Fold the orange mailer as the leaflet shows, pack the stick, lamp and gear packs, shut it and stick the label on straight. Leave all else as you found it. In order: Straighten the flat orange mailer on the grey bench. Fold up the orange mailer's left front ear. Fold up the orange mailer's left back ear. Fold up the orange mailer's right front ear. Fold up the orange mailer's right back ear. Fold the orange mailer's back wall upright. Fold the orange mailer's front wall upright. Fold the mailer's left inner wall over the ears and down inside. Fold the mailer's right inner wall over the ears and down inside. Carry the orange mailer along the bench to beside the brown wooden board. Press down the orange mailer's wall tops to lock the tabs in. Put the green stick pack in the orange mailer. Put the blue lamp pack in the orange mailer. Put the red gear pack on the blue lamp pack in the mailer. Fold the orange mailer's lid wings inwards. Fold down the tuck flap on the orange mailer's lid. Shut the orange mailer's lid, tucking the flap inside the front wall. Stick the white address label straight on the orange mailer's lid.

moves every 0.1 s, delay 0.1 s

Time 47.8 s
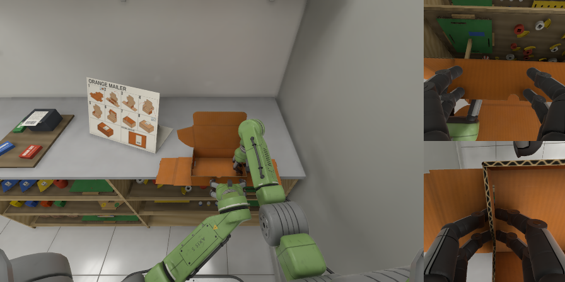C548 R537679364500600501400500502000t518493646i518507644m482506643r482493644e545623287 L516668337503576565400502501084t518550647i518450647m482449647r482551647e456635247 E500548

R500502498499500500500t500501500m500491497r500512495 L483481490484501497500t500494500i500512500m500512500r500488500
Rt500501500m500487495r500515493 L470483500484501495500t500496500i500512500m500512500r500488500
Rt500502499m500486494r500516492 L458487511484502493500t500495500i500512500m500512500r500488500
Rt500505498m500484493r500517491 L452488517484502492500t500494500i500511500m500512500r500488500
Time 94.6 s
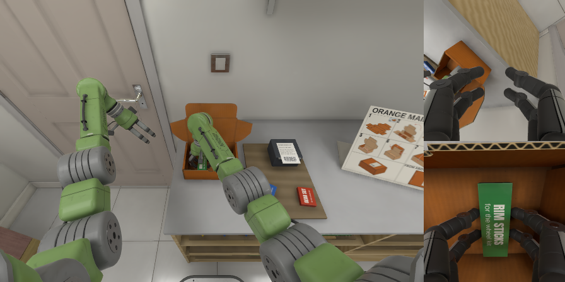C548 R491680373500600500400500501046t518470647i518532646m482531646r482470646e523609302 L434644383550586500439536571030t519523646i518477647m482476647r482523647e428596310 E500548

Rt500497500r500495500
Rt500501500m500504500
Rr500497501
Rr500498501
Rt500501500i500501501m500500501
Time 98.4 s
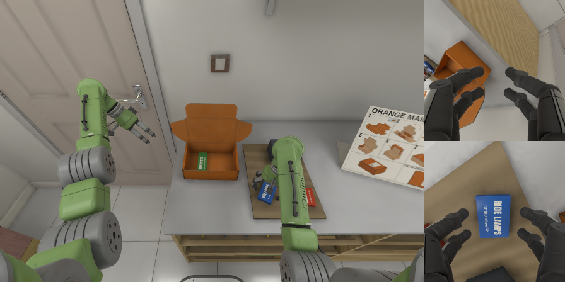C548 R559672334500600500413500549073t518456647i518544647m482544646r482455647e552623258 L433645383550586500439536571030t519523646i518477647m482476647r482523647e428596310 E500548

R501514499i500501500r500501500
R501512499t500499500i500502500r500498500
R500507498
hold
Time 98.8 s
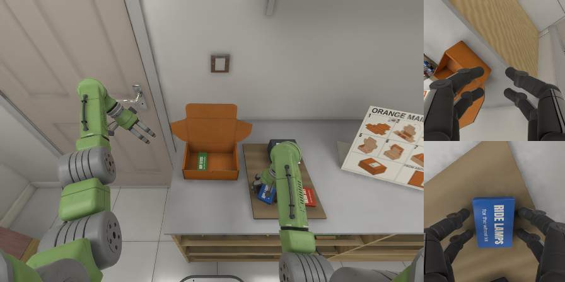C548 R559678334500600500413500549070t518457647i518543647m482543646r482457647e552626258 L433645383550586500439536571030t519523646i518477647m482476647r482523647e428596310 E500548

hold
hold
R501500499t500505500i500495500m500495500r500505500
hold
Rt500505500i500495500m500495500r500505500
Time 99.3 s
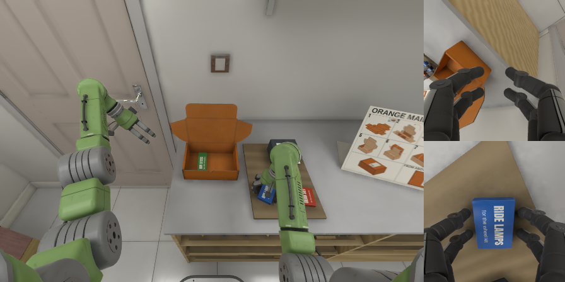C548 R559678334500600500413500549066t518459647i518541647m482541646r482458647e552626258 L433645383550586500439536571030t519523646i518477647m482476647r482523647e428597310 E500548

Rt500505500i500495500m500495500r500505500
Rt500505500i500495500m500495500r500505500
Rt500505500i500495500m500495500r500505500
Rt500505500i500495500m500495500r500505500
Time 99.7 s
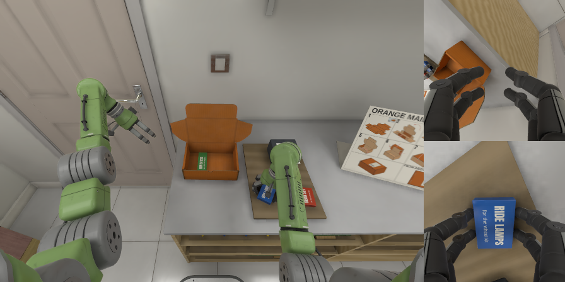C548 R559678334500600500413500549054t518465647i518536647m482535647r482464647e552626258 L433645383550586500439536571030t519523646i518477647m482476647r482523647e428597310 E500548

Rt500499500i500499500m500501500r500505500
Rt500501500i500498500m500498500r500502500
Rt500506499i500493499m500492499r500506499
Rt500510498i500487498m500487498r500511498
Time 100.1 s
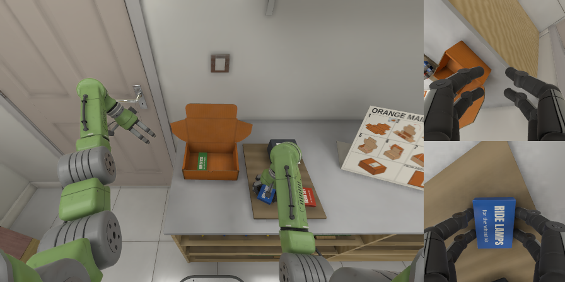C548 R559678334500600500413500549053t519466647i518535647m482535647r482465647e552626258 L433645383550586500439536571030t519523646i518477647m482476647r482523647e428597310 E500548

Rt500511498i500485497m500485497r500514497
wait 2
R501490499
R500480500500501500500
R498471504500503500500
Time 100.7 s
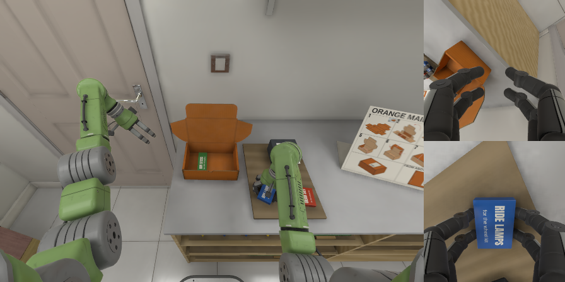C548 R559675334500600500413500549051t519467647i518534647m482533646r482466646e552624258 L433645383550586499439536571030t519523646i518477647m482476647r482523647e428596310 E500548

R496466508500506500500e500485516
R494467516500511500500e500486523
R491472523500516500500
R486477525500518500500e497486530
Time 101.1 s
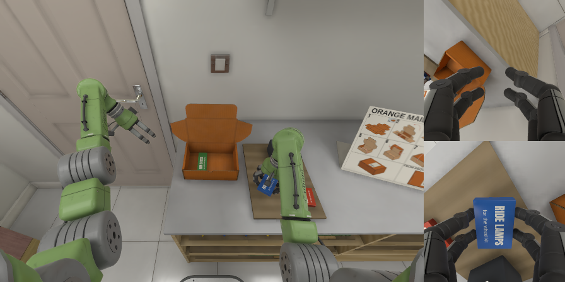C548 R557664338500600500418500557051t519467647i518534647m482533646r482466646e552620264 L433645383550586500439536571030t519523646i518477647m482476647r482523647e428597310 E500548

R482482523500517500500e495487527 Le500502501
R476488521500517500500
R471493520501518500500
R468498518501518500500
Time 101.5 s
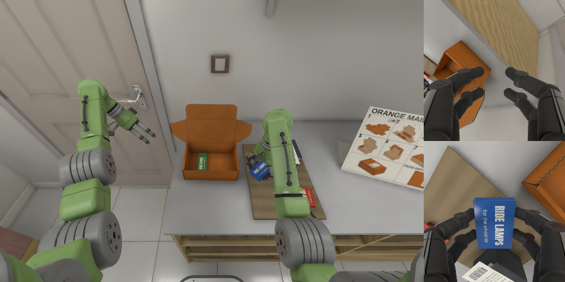C548 R547656350500600499439501579051t519467647i518534647m482533646r482466646e549612276 L433645383550586500439536571030t519523646i518477647m482476647r482523647e428598310 E500548

R467500518501517500500
R466500518501517501500
R466500518501518501500
R466500519501518500500
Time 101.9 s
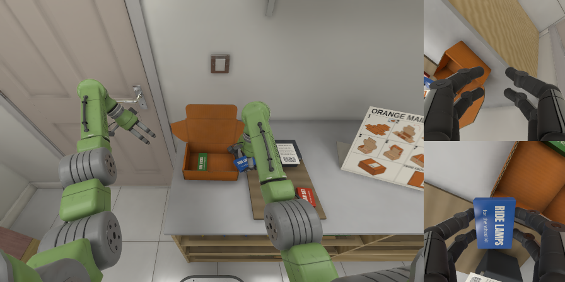C548 R534656358500600499459501591051t519467647i518534647m482533646r482466646e545609283 L433645383550586500439536571030t519523646i518477647m482476647r482523647e428597310 E500548

R467501519501517500500
R467501518501517501500
R468500517501517501500e484492522
R473499514501514501500
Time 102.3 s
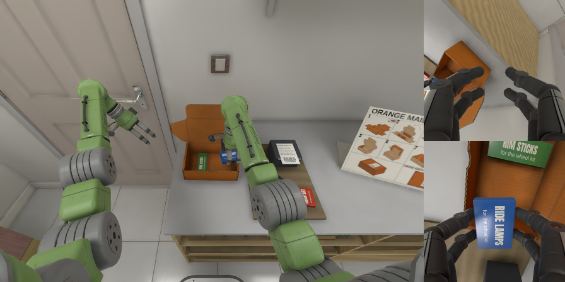C548 R518657367500600499488501599051t519467647i518534647m482533646r482466646e536603294 L433645382550586500439536571030t519523646i518477647m482476647r482523647e428598310 E500548

R481500510501510500500
R490499505501505500500
hold
hold
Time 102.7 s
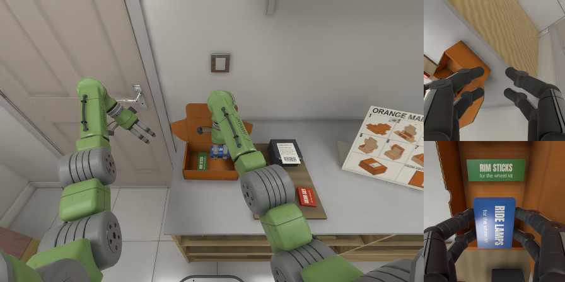C549 R510656372501600499501501600051t519467647i518534647m482533646r482466646e533600298 L434644382550586500439536571030t519523646i518477647m482476647r482523647e428597309 E500548

R502499498
R502501498
R502510499500501501500
R502521499500502501500
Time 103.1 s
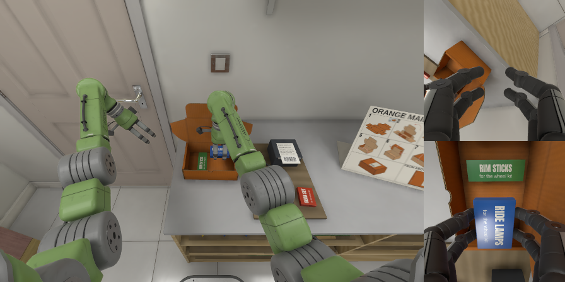C548 R510656372500600500500500600051t519467647i518534647m482533646r482466646e533601298 L433644382550586500439536571030t519523646i518477647m482476647r482523647e428597310 E500548

R502533498
R501540498
R501536499
R501528499
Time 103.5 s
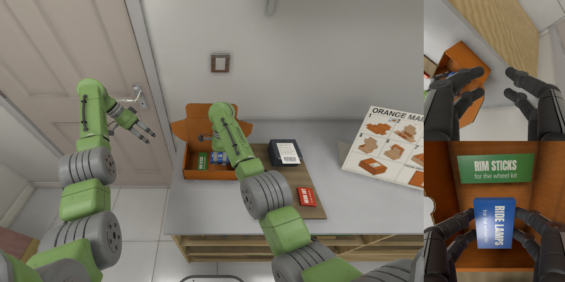C548 R511670372500600499502501600051t519467647i518534647m482533646r482466646e533607297 L434644382550586500439536571030t519523646i518477647m482476647r482523647e428597310 E500548

R501519498
R501513498
R501507499
hold
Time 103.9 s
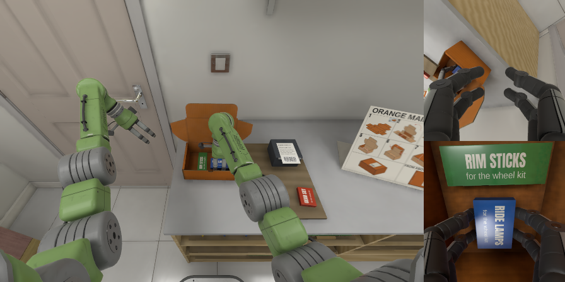C548 R511680371500600499502501600051t519467647i518534646m482533646r482466646e533611297 L433644382550586500439536571030t519523646i518477647m482476647r482523647e428597310 E500548

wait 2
Rt500507498i500490498m500490498r500509498
Rt500502500i500496500m500496500r500503500
Rt500499500i500501500m500501500r500499500
Rt500499500r500499500
Rt500499500i500502500m500502500r500499500
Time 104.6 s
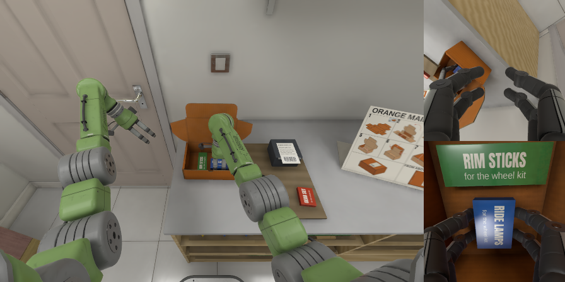C548 R510680372500600500502500600055t519465647i518536646m482535646r482464646e533611298 L434644383550586500439536571030t519523646i518477647m482476647r482523647e428597310 E500548

Rt500498500i500502500m500502500r500498500
Rt500494500i500506500m500506500r500494500
Ri500507500m500507500r500493500
Ri500507500m500508500r500493500
Rt500499500i500506500
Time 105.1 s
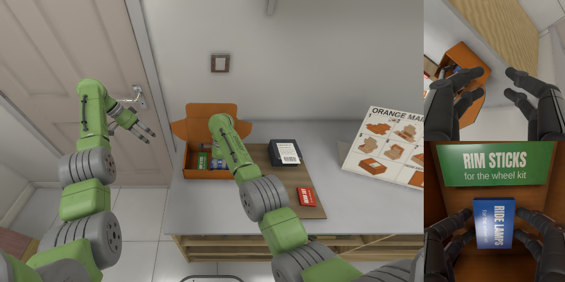C548 R510680372500600500502500600065t519459647i518540646m482539646r482460646e533611298 L434644383550586500439536571030t519523646i518477647m482476647r482523647e428597310 E500548

Rm500504501r500496501
R501500498
Ri500500501
Ri500497500r500499500
Ri500496500m500501500
R501499498t500496500i500501500m500505500r500495500
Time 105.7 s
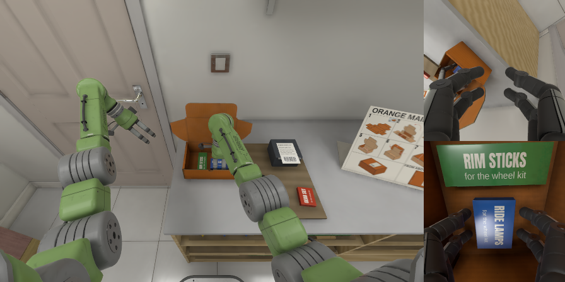C548 R510680372500600500502500600069t519459647i518544647m482543647r482456647e533611298 L434644383550586500439536571030t519523646i518477647m482476647r482523647e428597310 E500548

R501490498t500493500i500506500m500509500r500492500
R501478499r500495500
R501465499500500500500m500502500r500499500
R502456498i500501500m500498500r500502500e499483502
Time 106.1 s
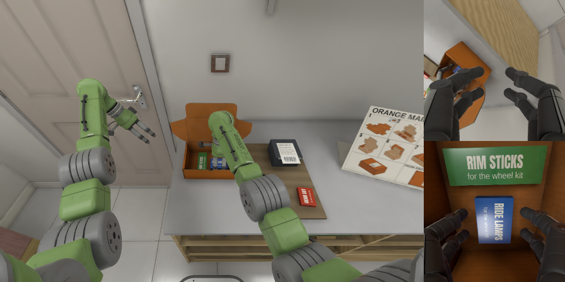C548 R510674372500600500502500600079t519453647i518547647m482551647r482450647e533608297 L433644382550586499439536571030t519523646i518477647m482476647r482523647e428597310 E500548

R504454497500499500500
R509461495500496500500
R520477490499491500500
R530491485499486500500
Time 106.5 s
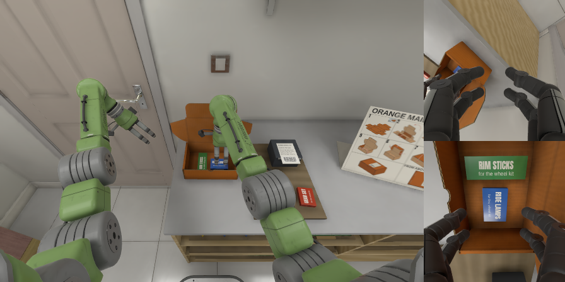C548 R512658371500600501499499600079t519452647i518548647m482549647r482452647e534603296 L434645382550586499439536571030t519523646i518477647m482476647r482523647e428597310 E500548

R535498482499483500500
R537499482500483500500
R536499482500483500500
R535500482499483499500
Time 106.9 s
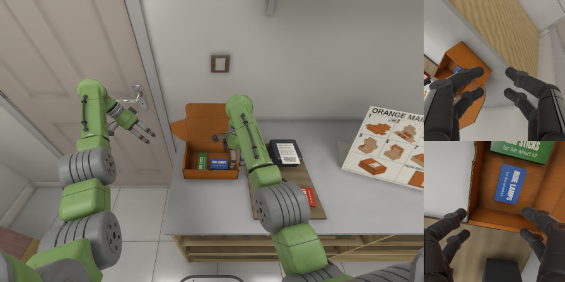C548 R526655364500600501476499597080t519452647i518548647m482548647r482452647e541606288 L433645382550586499439536571030t519523646i518477647m482476647r482523647e428597310 E500548

R536500482499483499500
R536500482499483500500e513511487 Le500499502
R536500482500483500500
R536500482500483499500
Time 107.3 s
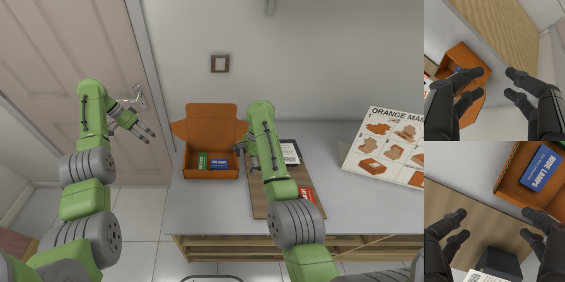C548 R541655356500600500452500588080t519452647i518548647m482548647r482452647e547610281 L433644383550586499440536571030t519523646i518477647m482476647r482523647e428597310 E500548

R535499482499483499500
R535499482499483500500
R535499483500483500500
R535500483500483500500
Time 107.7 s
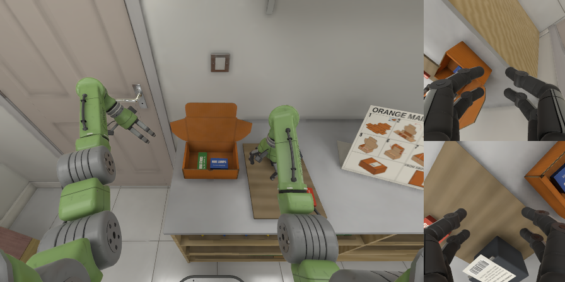C548 R557654349500600500430500572080t519452647i518548647m482548647r482452647e552613274 L433644383550586499439536571030t519523646i518477647m482476647r482523647e428596310 E500548

R535500482499483499500
R535499482499483499500
R535499483500483500500
R536499482500483500500
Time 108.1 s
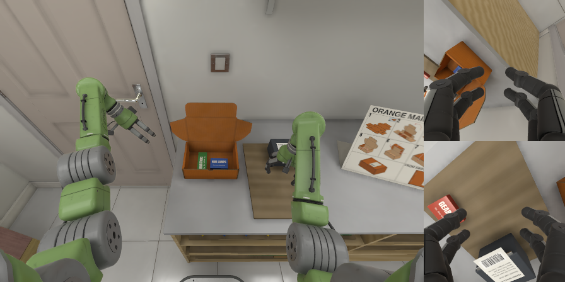C548 R572654341500600500414500551080t519452647i518548647m482548647r482452647e556615269 L433644383550586499439536571030t519523646i518477647m482476647r482523647e428596310 E500548

R535500482500483499500
R534500483500483499500
R533502483499483499500
R530505485499484500500e508502496
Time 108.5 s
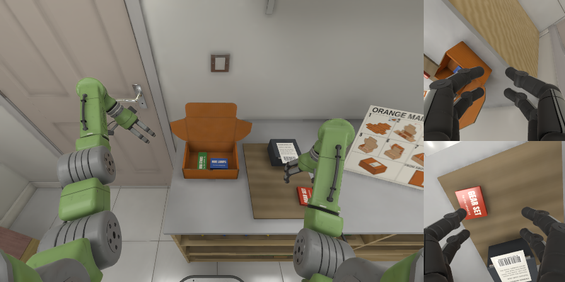C548 R587654334500600500404500527080t519452647i518548647m482548647r482452647e560617266 L433644383550586500439536571030t519523646i518477647m482476647r482523647e428596310 E500548

R520517489500490500500e504507496 Le500498501
R512526493500496499500
R505527496e499512496
R501520499
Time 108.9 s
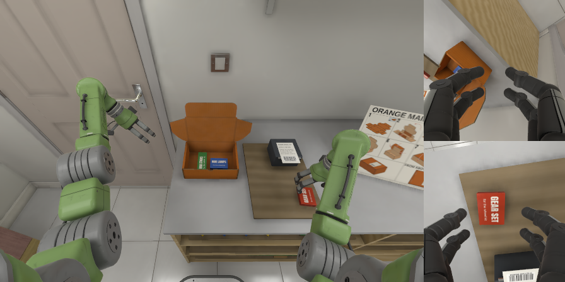C548 R597661329500600500401500511080t519452647i518548647m482548647r482452647e562621264 L433644383550586500439536571030t519523646i518477647m482476647r482523647e427596310 E500548

R500512499
R500503499
hold
hold
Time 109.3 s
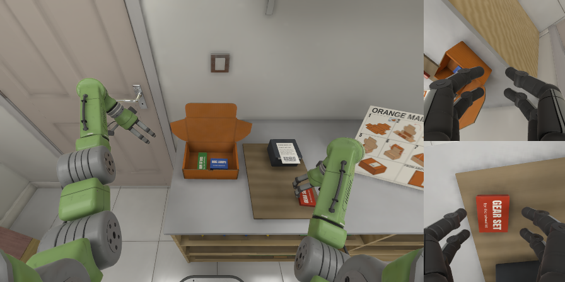C548 R597668329500600500401500511080t519452647i518548647m482548647r482452647e562624263 L433644383550586500439536571030t519523646i518477647m482476647r482523647e428596310 E500548

R501507499t500502500i500497500m500498500r500502500
R502515500500501500500t500501500
R502517500t500505500i500492500m500492500r500508500
R502516500t500503500i500498500m500497500r500503500
